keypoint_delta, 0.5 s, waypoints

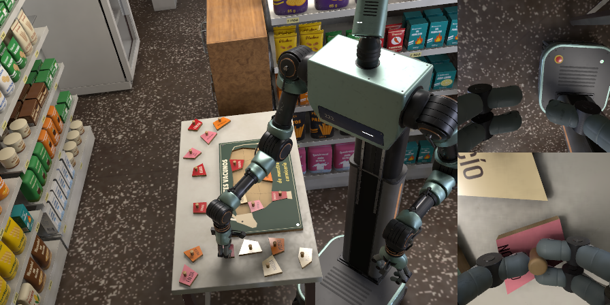R -192 1539 1024, 0 100 0, -21 0 -98, 3, tips 0 -11 129, 12 10 130, -12 8 130. L 360 1475 841, 0 100 0, -74 0 67, 18, tips 0 18 129, 12 -17 131, -12 -17 131. Base. Camera 2375, -9 70 71, 99 12 0

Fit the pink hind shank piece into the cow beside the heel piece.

R500455500498500495500500504t500501499i500498500m500500500 L500500500497500503504500497t500500500i500500500m500500500
